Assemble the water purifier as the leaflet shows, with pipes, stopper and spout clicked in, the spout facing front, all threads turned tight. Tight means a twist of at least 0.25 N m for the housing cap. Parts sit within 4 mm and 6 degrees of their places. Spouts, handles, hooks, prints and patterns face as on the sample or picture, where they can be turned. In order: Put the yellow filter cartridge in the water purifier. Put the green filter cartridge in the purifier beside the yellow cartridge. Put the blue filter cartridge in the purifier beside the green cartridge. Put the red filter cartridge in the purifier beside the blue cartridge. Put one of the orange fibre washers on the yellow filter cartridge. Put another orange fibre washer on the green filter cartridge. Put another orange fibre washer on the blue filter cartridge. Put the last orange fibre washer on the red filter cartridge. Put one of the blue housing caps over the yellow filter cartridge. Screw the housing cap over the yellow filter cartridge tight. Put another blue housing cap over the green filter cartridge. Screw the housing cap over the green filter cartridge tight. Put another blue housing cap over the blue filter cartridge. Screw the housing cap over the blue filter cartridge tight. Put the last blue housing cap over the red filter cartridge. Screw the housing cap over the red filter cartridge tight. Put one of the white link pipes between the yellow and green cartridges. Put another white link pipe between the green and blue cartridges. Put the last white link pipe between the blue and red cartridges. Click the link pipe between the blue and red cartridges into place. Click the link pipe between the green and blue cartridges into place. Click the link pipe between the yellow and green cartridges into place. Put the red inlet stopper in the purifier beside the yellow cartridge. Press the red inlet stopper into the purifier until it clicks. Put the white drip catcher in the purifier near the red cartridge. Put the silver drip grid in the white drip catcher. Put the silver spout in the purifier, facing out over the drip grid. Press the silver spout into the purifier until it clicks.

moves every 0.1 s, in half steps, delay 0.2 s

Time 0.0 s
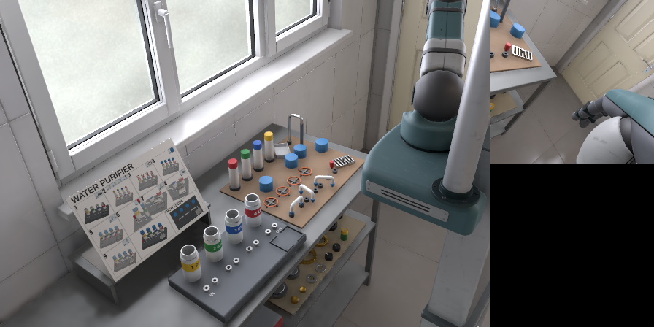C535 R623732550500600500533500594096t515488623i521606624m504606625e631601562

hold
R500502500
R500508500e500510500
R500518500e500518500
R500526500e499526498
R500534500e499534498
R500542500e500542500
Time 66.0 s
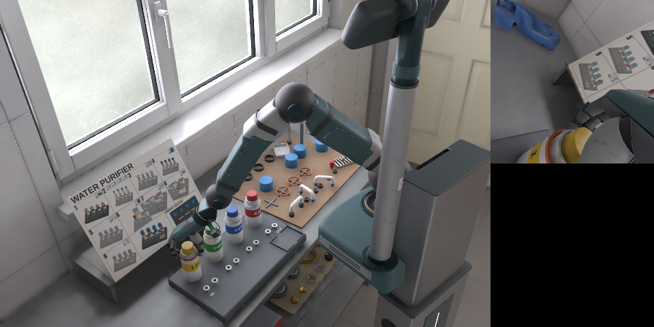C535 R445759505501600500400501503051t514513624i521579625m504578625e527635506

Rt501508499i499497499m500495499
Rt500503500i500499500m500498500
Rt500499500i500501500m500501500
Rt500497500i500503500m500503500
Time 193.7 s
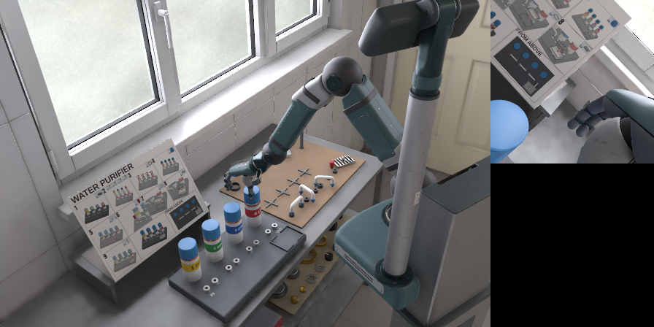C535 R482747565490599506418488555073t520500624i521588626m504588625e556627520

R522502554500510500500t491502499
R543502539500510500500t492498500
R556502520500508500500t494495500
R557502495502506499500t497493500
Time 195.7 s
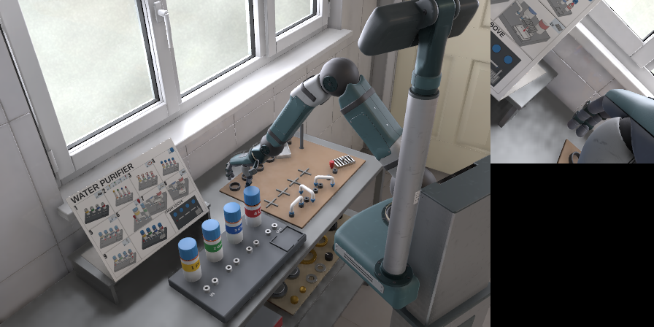C535 R484748579491599507423488563060t516513624i521588626m504588625e557629526

R507502441499492498500t504491500
R480502445499488498500t508494501
R457502456500488500500t510498501
R444502480501490502500t510503501
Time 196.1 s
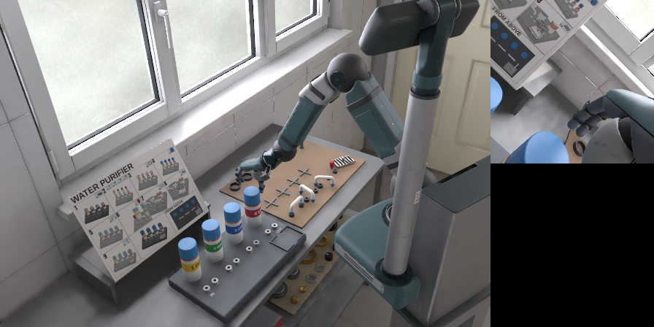C535 R493748570490599507422488561070t506503623i521588626m504588625e560625522

R438502505501494502500t507507501
R448500530500500500500t502509501
R466500550500504500500t498510501
R494500556501508502500t494508501
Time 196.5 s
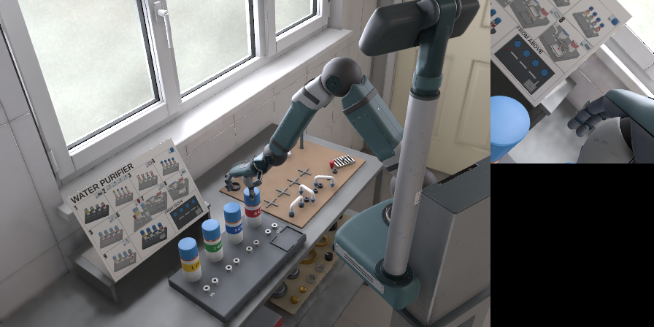C535 R483748565490599507418488555076t520497624i521588626m504588625e556627521

R520500555501510502500t491505500
R541502543500510500500t490501499
R556504520500508500500t491497499
R559504494502506499500t493493499
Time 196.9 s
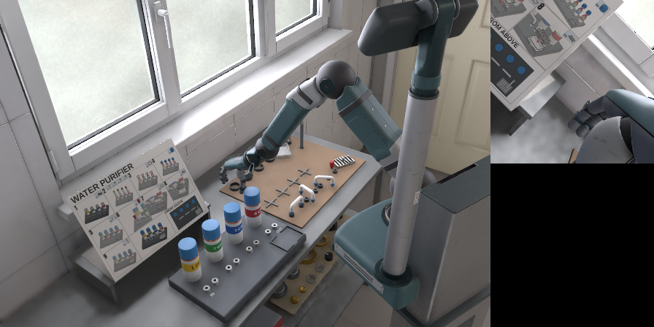C535 R480748576490599507421488560062t521511625i521588626m504588625e555630525

R552502470t497491500
R533502453500496500500t501490500
R507502441500492500500t504490500
R482502444500488500500t508492500
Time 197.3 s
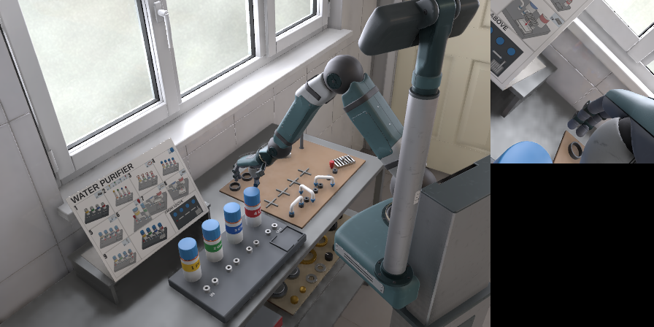C535 R492748577491599508424488564062t509511624i521588626m504588625e559627525

R459502456500488500500t511497501
R445502478500490500500t511502501
R437500504t510506501
R447500528t505510501
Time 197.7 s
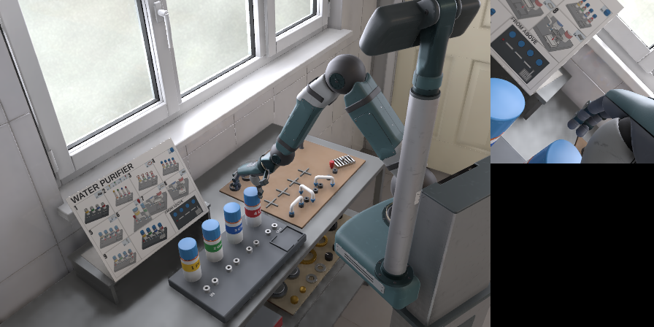C535 R490749565491599507419488557076t509497623i521588626m504588625e558626521

R466500550501504502500t499511500
R491500560501508502500t495510500
R517500558500510500500t492507500
R542502542500510500500t490501500
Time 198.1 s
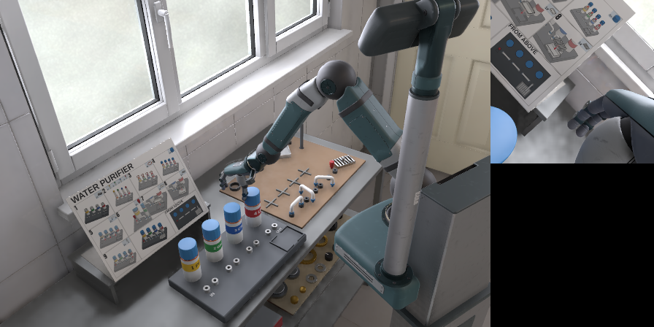C535 R479749570490599507418488557071t526502624i521588626m504588625e554630523

R556502520501510502500t489497500
R555506489504498494500t490492500
R538510455506480484500t493489500
R526512434507470479500t499487500
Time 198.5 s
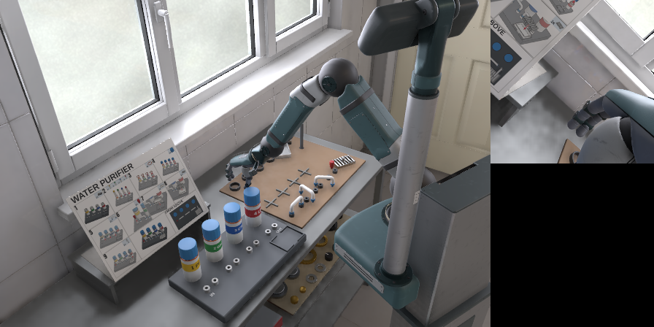C535 R486749580490599507424488563057t517516624i521588626m504588625e557630526

R523512427508466476500t505486501
R519508442507472481500t512487501
R508504474502488490500t510496501
R503502496t505502500
